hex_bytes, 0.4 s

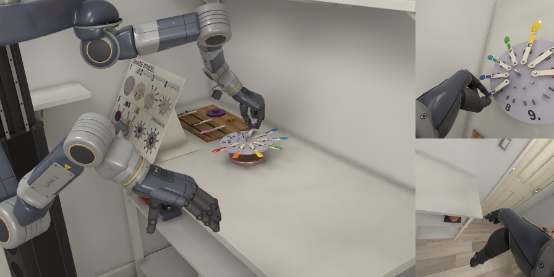R -80 487 725, 8 99 10, 100 -9 4, 96, tips 15 -12 123, 21 106 124, 4 106 125, -13 107 122, -28 104 102. L 115 618 1478, 7 98 19, -95 1 31, 0, tips 15 -37 125, 16 -57 126, 6 -44 68, -9 -40 61, -20 -39 55. Base. Camera 1496, -3 41 91, 100 7 0

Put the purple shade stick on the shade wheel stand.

80080080080080080000080080080080080080080080080080080080080080080081A7FB8337FB7CD800FFF800800800800800800800800800800800800800800800800800800
